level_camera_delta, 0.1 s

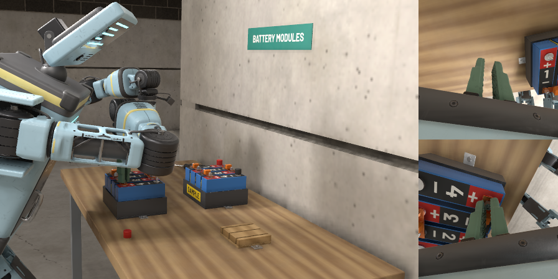R -250 374 1414, -1 100 0, -58 0 -81, 9. L -221 298 1731, -1 100 0, -2 0 -100, 13. Base. Camera 495, 0 17 98, 100 -3 0

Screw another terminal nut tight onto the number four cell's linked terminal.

R500499500501500500510 L500500500 B500500500
